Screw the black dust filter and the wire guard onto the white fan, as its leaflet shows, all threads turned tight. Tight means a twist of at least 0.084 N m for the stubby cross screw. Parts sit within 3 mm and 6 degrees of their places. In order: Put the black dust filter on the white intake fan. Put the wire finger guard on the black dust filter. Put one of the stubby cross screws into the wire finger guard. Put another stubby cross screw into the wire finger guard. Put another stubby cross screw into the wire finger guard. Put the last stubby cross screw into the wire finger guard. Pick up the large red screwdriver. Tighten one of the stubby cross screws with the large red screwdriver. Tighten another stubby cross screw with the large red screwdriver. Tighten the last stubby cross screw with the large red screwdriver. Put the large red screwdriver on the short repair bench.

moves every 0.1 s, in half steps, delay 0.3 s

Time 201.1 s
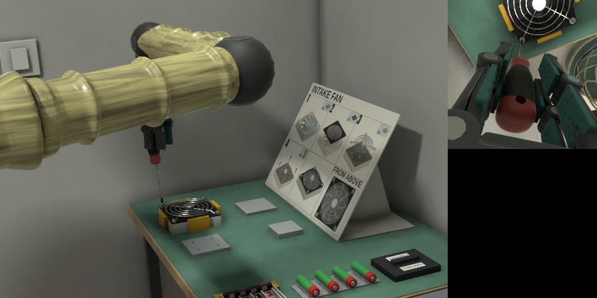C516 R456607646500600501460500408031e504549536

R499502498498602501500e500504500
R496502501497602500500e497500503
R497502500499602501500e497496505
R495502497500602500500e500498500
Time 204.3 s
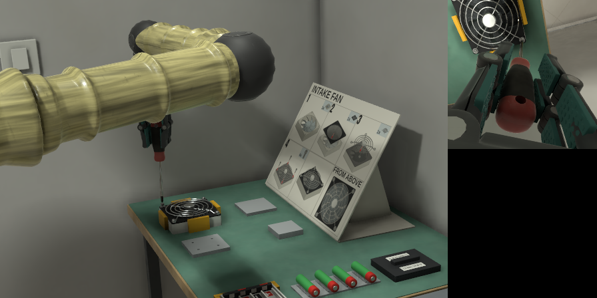C516 R456606645500600500400500508031e504547535

R501496501501398499500e500500500
R501500504500398500500e498502501
R501500504500400500500e497504505
R501500504500398500500e499500501
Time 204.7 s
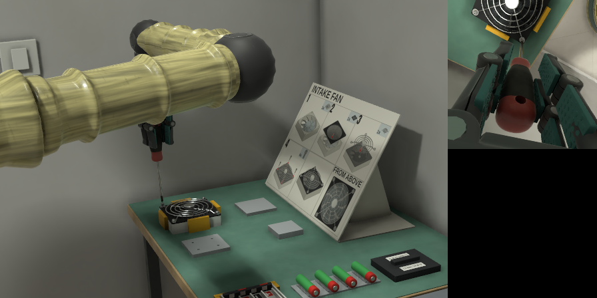C516 R456606645500600500422500437031e505548535

R499500501501398499500e500504500
R499498501501400499500e500506500
R497496503501400499500e497500505
R498500504500398500500e495500507
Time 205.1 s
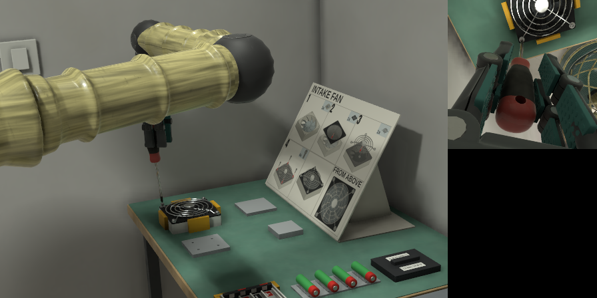C516 R457606646500600500478500403031e504548536

R498500504500398500500e499502501
R498498504500400500500e499502501
R497498503500400500500e499500501
R497502500500428500500
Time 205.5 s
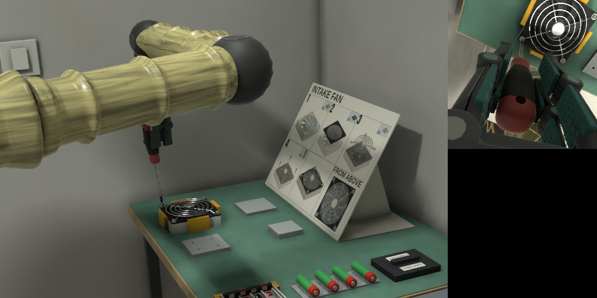C516 R456606647500600500558500419031e504549536

R499502501500460500500
R499506499500484500500
R500510500500498500500
R501508499500534500500e501512499
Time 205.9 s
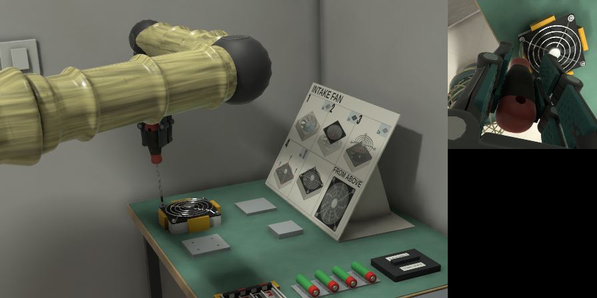C516 R456606647500600500594500467031e503549537

R501504499500574500500e503508495
R503504497500596500500e501504499
R502504496500602500500e501498499
R502504496500602500500e503502497
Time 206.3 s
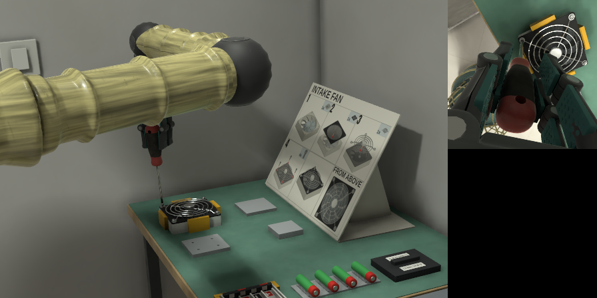C516 R456607647500600500589500455031e503550537

R503504497499604501500
R503504497499604501500e501502499
R497502497499602499500
R497502497499602499500e500504500
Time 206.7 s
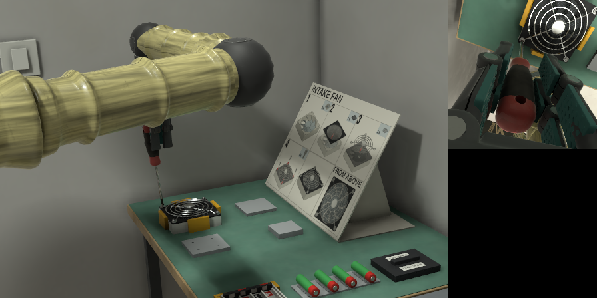C516 R456607646500600501535501406031e504550536

R500502497498602501500
R500502497499602501500e501504499
R496502496500602500500
R495502497499600499500e499498501
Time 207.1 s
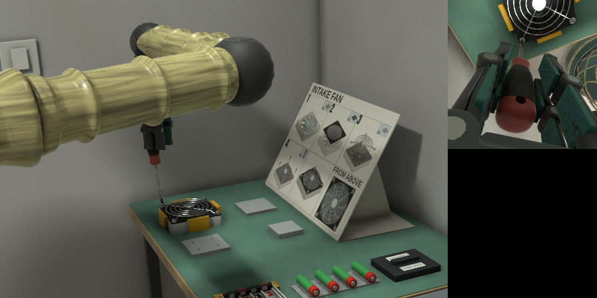C516 R456607646500600500460500408031e504549536

R497502500497602500500e499506501
R497502500499602501500
R497502500498602501500e498496501
R495502497500600500500e500502500
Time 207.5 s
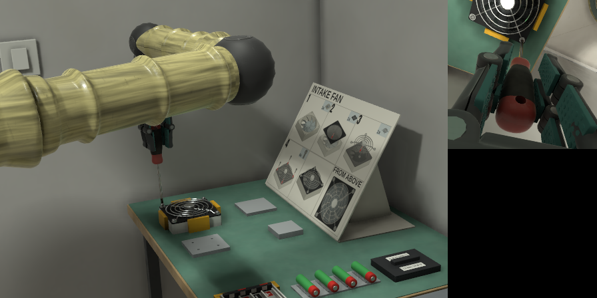C516 R456607645500600501408500462031e505549535

R496502498500600500500e498504504
R496502501499602501500e499500501
R497502503499602501500e495498507
R497502503499602501500e495502507
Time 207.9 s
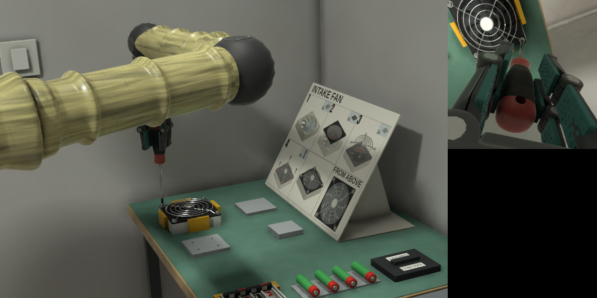C516 R455607645500600501404500527031e504549535

R498502504499604501500e499504501
R496502501500602500500e497502505
R497502503500602500500e499496501
R497502503500602500500e499500501
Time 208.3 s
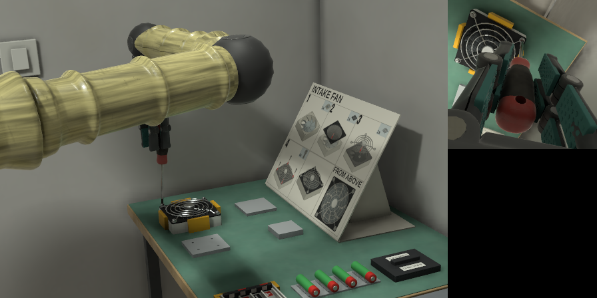C516 R455607646500600500458500591031e504549536

R501502501500576503500
R503500500500536503500
hold
hold
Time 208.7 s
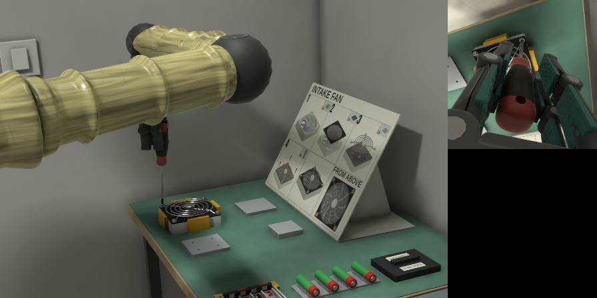C516 R454607646501600500530499595031e503548537

R496500501499496499500
R497494500499482499500
R499490498500464500500e500498500
R504490499500436503500e501504499
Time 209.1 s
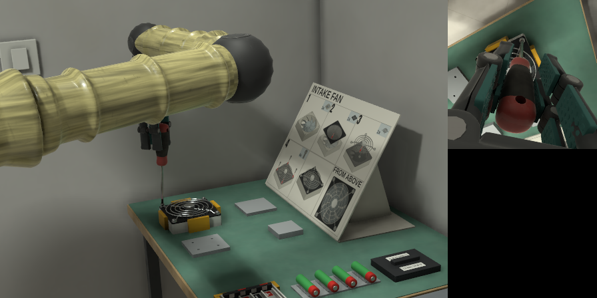C516 R455607646500600501538500593031e504548536

R502496496500412500500e501504499
R502498499500402500500e503502495
R500500497500400500500e501504499
R502500496500398500500e501500499
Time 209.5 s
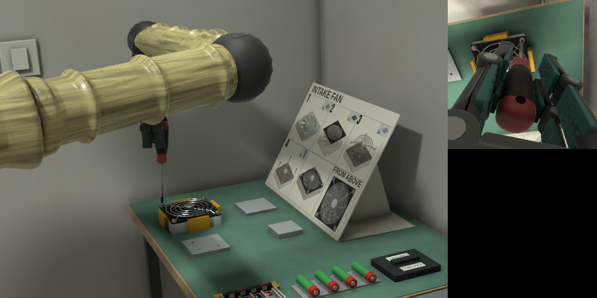C516 R455606646499600500502500600031e504548536

R502498496501398499500e501498499
R500498497501398499500e501504499
R500498497501400499500e501502499
R503500500500400500500e500498500
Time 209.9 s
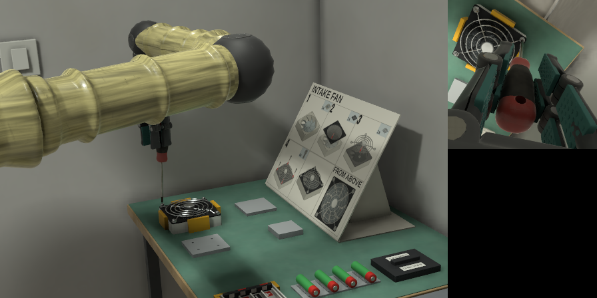C516 R455606645499600500433500574031e504548536

R504500502500398500500e500502500
R503498500502398499500e502504499
R501500499501400499500e501504499
R501500501501398499500e500500500
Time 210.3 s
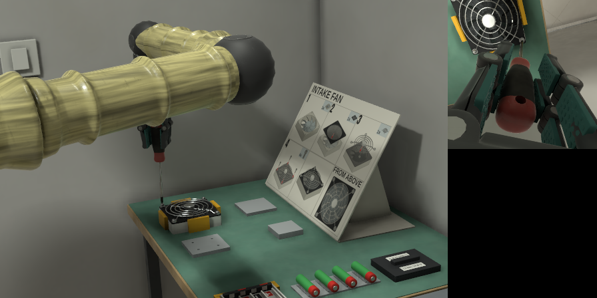C516 R456606645500600500400500508031e505549535

R504498504500398500500e499496501
R503500503500398500500e497502505
R500498503501400499500e497502505
R497498503501398499500e497502505
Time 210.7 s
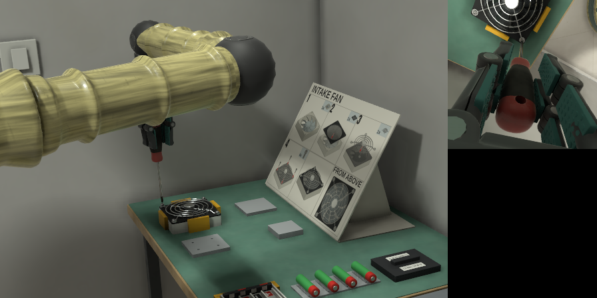C516 R456606645500600500422500437031e505549535

R500498503500398500500e499498501
R501498504500400500500e499496501
R498502504500400500500e499508501
R497496503501400499500
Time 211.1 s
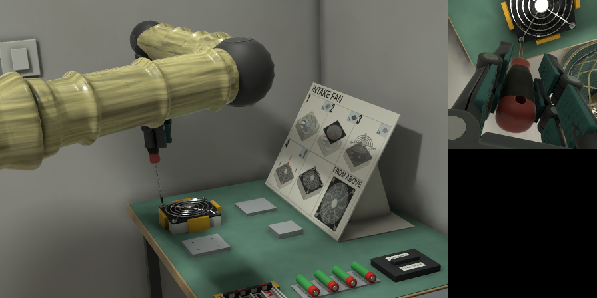C516 R456606646500600500487500401031e504550536

R496500501501398499500e500502500
R497500503500400500500
R499500501500402500500e500506500
R499500501500428500500
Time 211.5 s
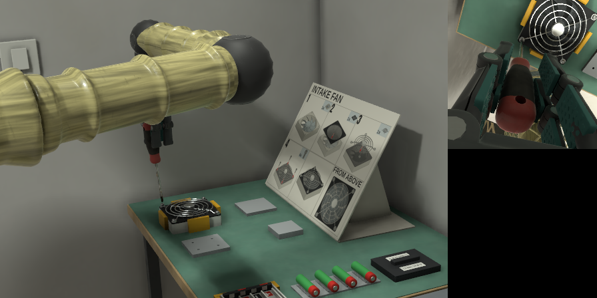C516 R456606647500600500559500419031e504549536

R497504500500458500500
R499506499500482500500
R499510499500498500500
R501508499500534500500e501512499
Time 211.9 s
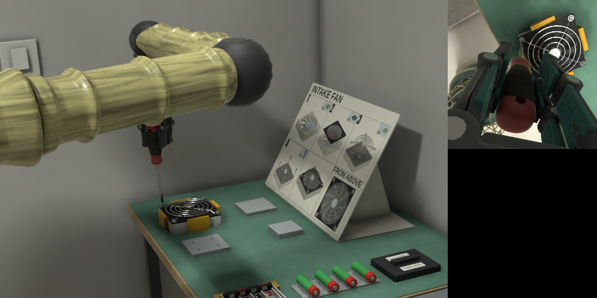C516 R456606647500600500594500467031e503550537

R501504499500574500500e500510500
R501504499500596500500
R504504499499602501500e501500499
R504504499499604501500e500506500
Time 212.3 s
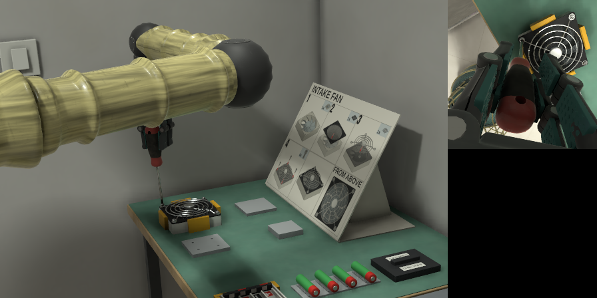C516 R456607647500600500593500462031e503550537

R502504496500604500500e503506497
R502504496500602500500
R499502499499604499500e501500499
R500502500497604500500
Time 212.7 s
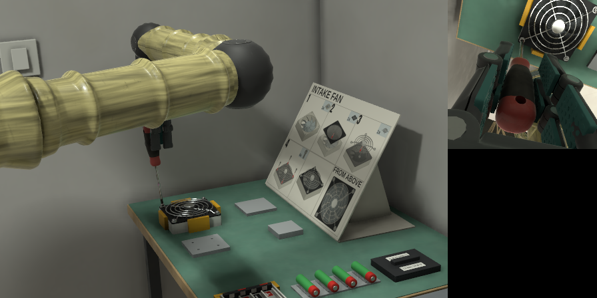C516 R457608647499600500535500406031e504551536

R497502497499602498500e500500500
R499502496500600500500e501502499
R499502496500600500500e501504499
R499502498498602501500e500504500
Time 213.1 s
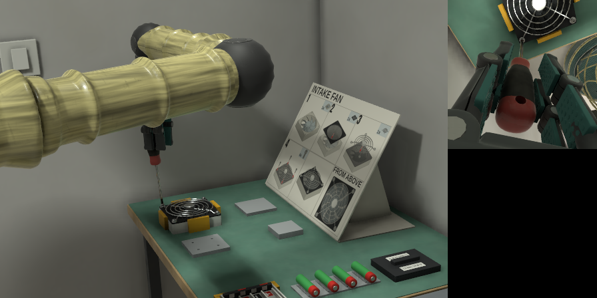C516 R457608646499600500459500409031e504550536

R495502497499602499500e500502500
R493502498499602499500
R499502498498602501500e500496500
R497502500498602501500e497504505
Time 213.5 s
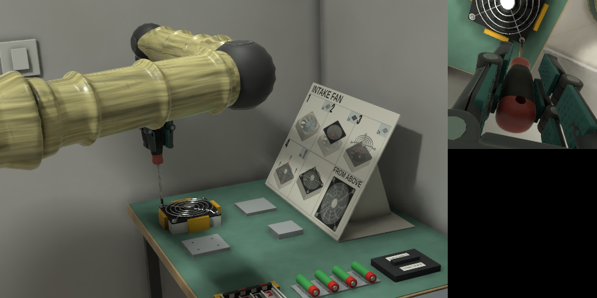C516 R456608645499600500408500462031e505551535

R497502500499600501500e497504505
R493502501499602498500e495502507
R494502500500604500500
R497502503498602501500e498502501
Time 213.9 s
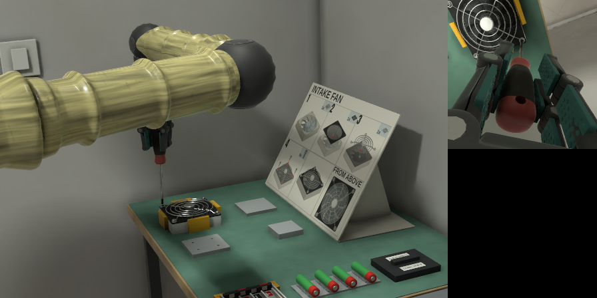C516 R455608645500600501407500536031e505550535

R498502504499602501500e499508501
R500502503499602501500
R497502503500602500500e500502500
R499502501500602500500
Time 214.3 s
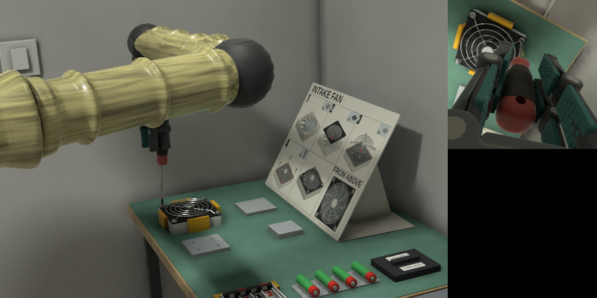C516 R455608646500600500458500591031e504550536

R498502501500574500500e497502505
R500502503499534501500
hold
hold
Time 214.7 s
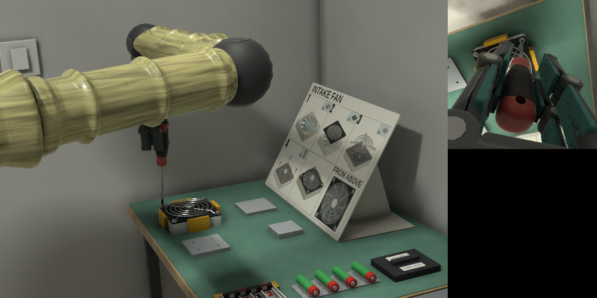C516 R455608646500600501530499595031e504550537

R500500500500496500500
R499494499500482500500
R499490499500462500500e503496495
R500490497500434500500e501502499
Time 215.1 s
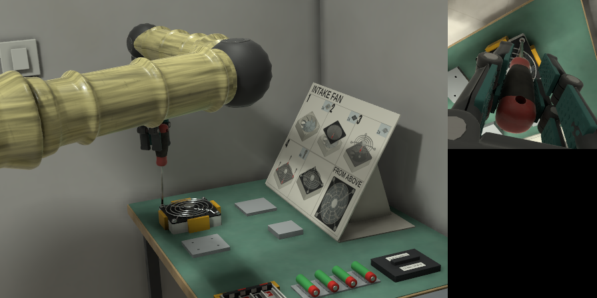C516 R455608646500600500538500592031e503550537

R500494497500412500500
R500498497500402500500e503498495
R501498499500400500500e503504495
R503498497500400500500e501506499
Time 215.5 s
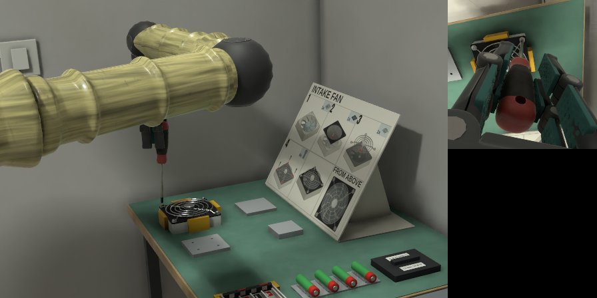C516 R455606646500600500502500600031e504550537

R504496499500400500500e502500499
R502502499500400500500
R500500497501400499500e501498499
R501500499501398499500e501506499
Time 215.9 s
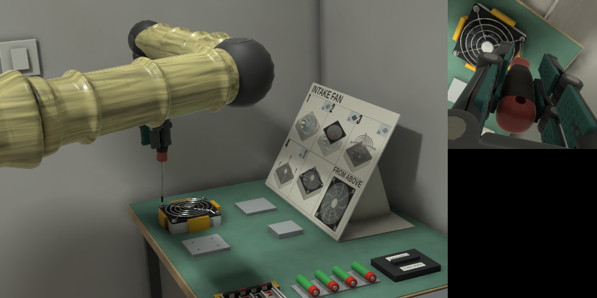C516 R455606645500600500433500574031e504550536

R503500500500400500500e500502497
R503498500500400500500e500496500
R499500499501398499500e501504499
R501496501501398499500e500500500
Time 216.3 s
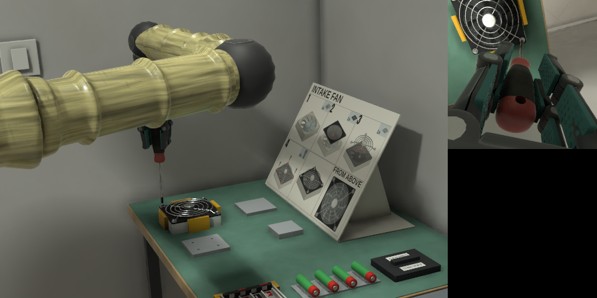C516 R456607645500600500402500518031e505550535

R503498503500398500500e499496501
R501502502500400500500e500504500
R501498501501398499500e498502504
R500498503501400499500e497498505
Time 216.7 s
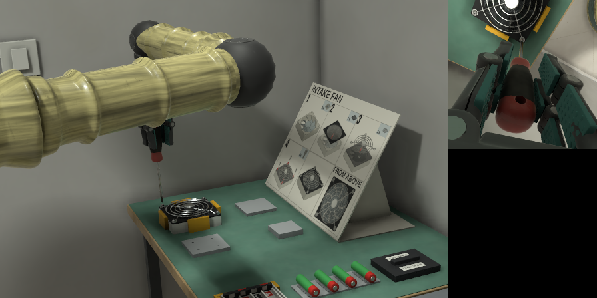C516 R456606645500600500422500438031e505550535

R500500503500398500500e498500501
R500500503500398500500e497502505
R501500504500400500500e499502501
R498500504500400500500e499502501
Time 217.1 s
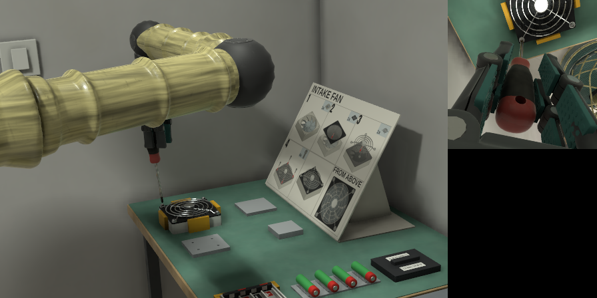C516 R456606646500600500477500403031e504550536

R496498501501400499500e500500500
R494498500501400499500e499496501
R499500501500402500500e500502500
R499500501500426500500
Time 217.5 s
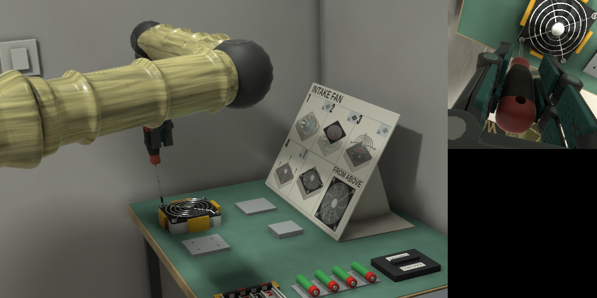C516 R456606647500600500558500419031e504551536

R499502501500460500500
R499508499500484500500
R500510500500498500500
R501508499500534500500e501508499
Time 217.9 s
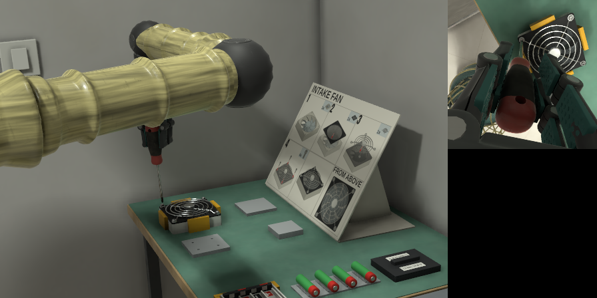C516 R456607647500600500594500467031e504550537

R502504499500574500500e501506502
R501504499500596500500e501504499
R504504499499602501500e501502499
R504504499499602501500e501502499
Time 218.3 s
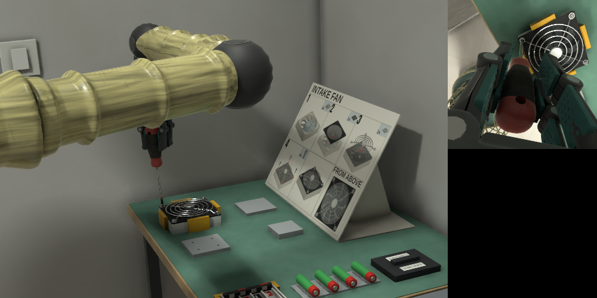C516 R456608647500600500589500454031e504551537

R502504496500602500500e503500497
R500504497499604499500e501500499
R497504497499602499500e501504501
R497502497499604498500e500502500
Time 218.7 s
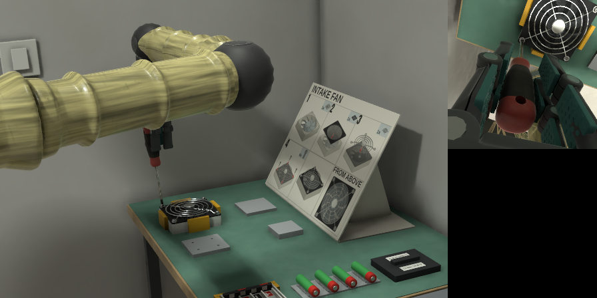C516 R457608646499600500534501406031e504551536

R499502496500602500500e502500499
R500502497498604501500e502500499
R500502497499604501500e500500500
R497502500497602500500e498500501
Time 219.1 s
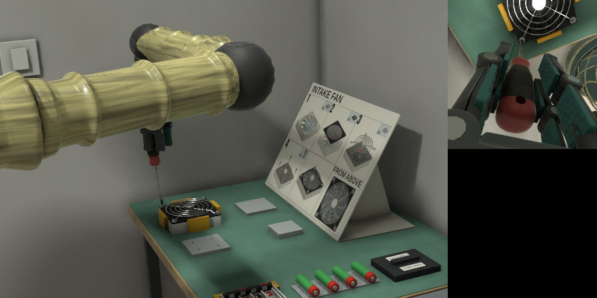C516 R456608646500600501468501405031e504551536

R496502498499602499500e498500504
R494502500499602498500e497504503
R496502498500604500500
R497502500498602501500e500498503
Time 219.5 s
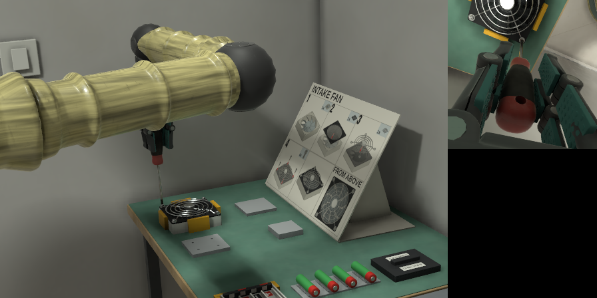C516 R456608645499600500408500462031e505552535

R499502501499602501500e498504504
R497502503497602500500e496504504
R494502502499600499500e498500504
R497502500500600500500e498500504
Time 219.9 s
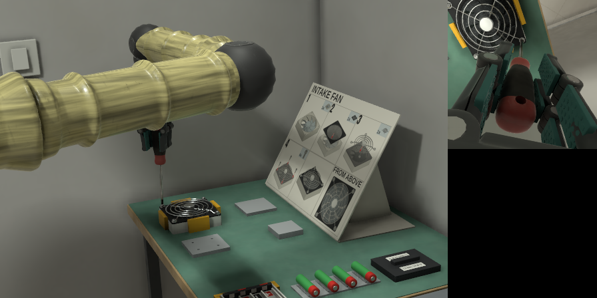C516 R455608645500600501407499537031e505551535

R499502501500602500500e501502501
R500502503499602501500e499504501
R498502501500602500500e500504506
R499502501500600500500e498500504
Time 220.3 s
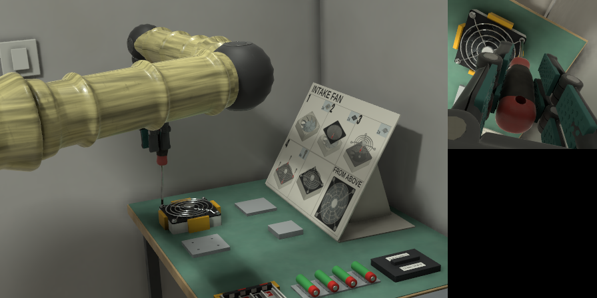C516 R455608646500600501458499591031e504551536

R499502501500576500500
R501502501499534501500
hold
hold
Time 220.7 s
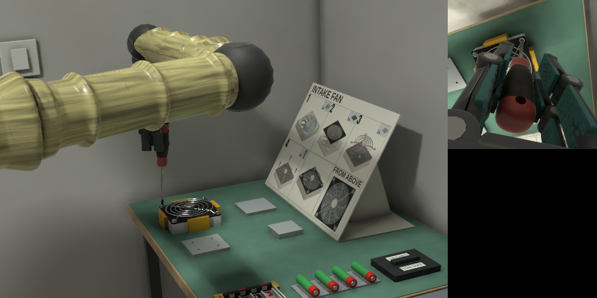C516 R455608646500600501523499597031e504552536

R499500501499496499500
R499494501499482499500e498504504
R499490498500464500500
R500490497500436500500e503498497
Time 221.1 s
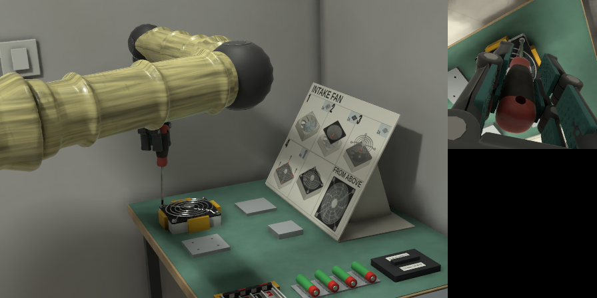C516 R455608646500600500538500593031e504551536

R502494496500412500500e503500497
R500500497500400500500e501500499
R500500497500398500500e503500497
R499498496501400499500e503498497
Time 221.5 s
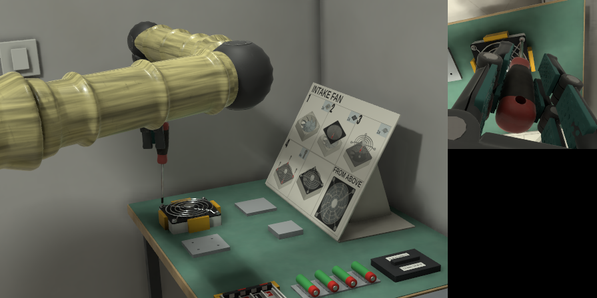C516 R455606646500600500503500600031e504551536

R499498496501400499500e501498499
R503500500500400500500e501498501
R504500499500398500500e501500499
R503500500500398500500e501500499
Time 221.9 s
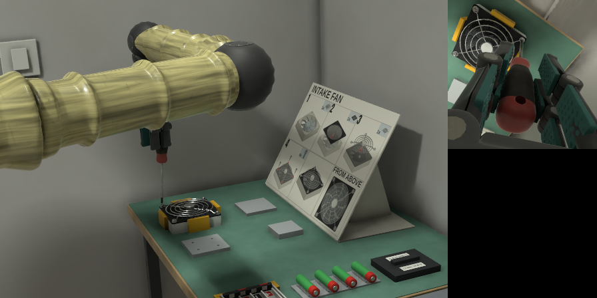C516 R455607645500600500433500575031e504551536

R501498499501398499500e501500501
R502498499502400499500e500500500
R501500499501400499500e501500501
R503500503500400500500e500500500
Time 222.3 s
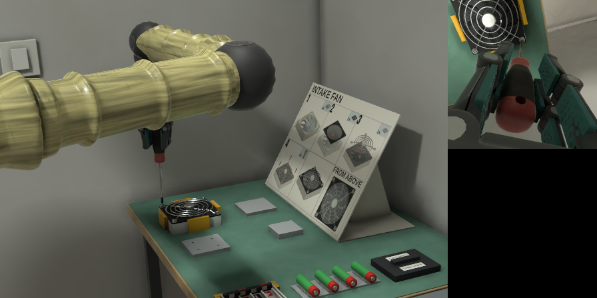C516 R456607645499600500402499517031e505551535

R503500503500398500500e498500504
R501498504500398500500e498500501
R499498501501398499500e500498500
R499498501501398499500e500498500
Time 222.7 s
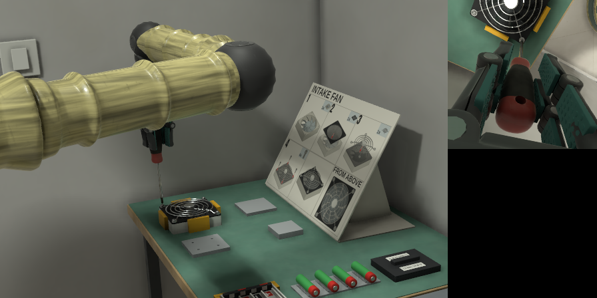C516 R456607645500600500421500438031e505551535

R500500500501400499500e500498500
R501500504500400500500e499500501
R501500504500400500500e497502505
R498498504500398500500e499502501
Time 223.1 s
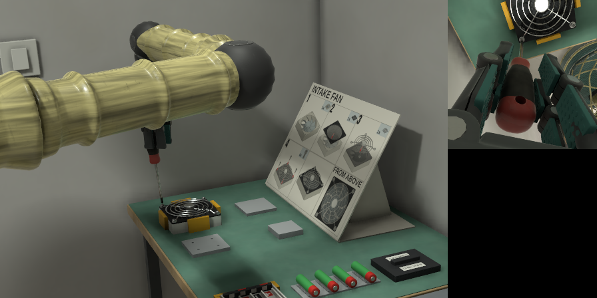C516 R456607646500600500486500401031e504551536

R496498501501398499500e500500500
R497498500501398499500e500498500
R499500501500402500500e498500504
R499502501500428500500
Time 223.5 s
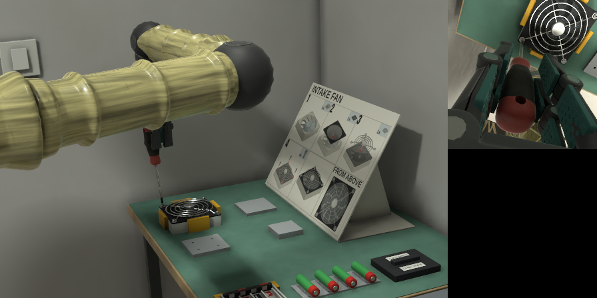C516 R456607647500600500558500419031e504551536

R499502501500462500500
R499504499500484500500
R499510499500498500500
R500510500500534500500e501508501
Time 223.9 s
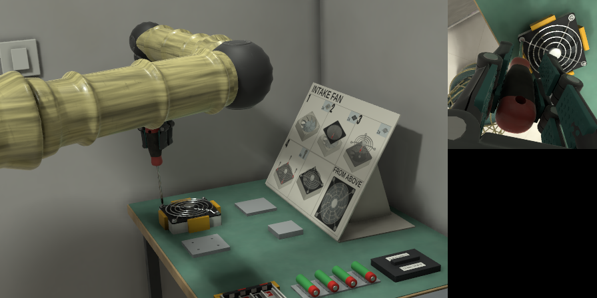C516 R456607647500600500594500467031e504551537

R501504499500576500500e503508500
R501504499500600500500e501504499
R504504499499606501500e501502499
R504504499499606501500e501502499
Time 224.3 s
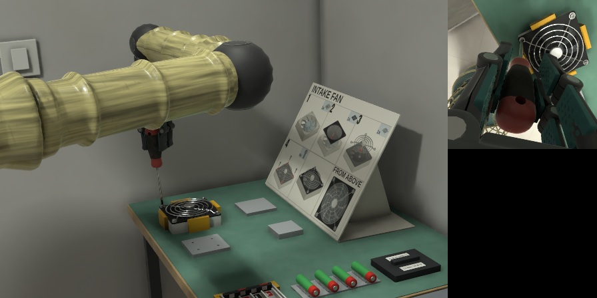C516 R456608647500600500589500454031e504551537

R499504499499602499500e501502499
R500504497499602499500e500502500
R499502498499600498500e502502499
R499502496500602500500
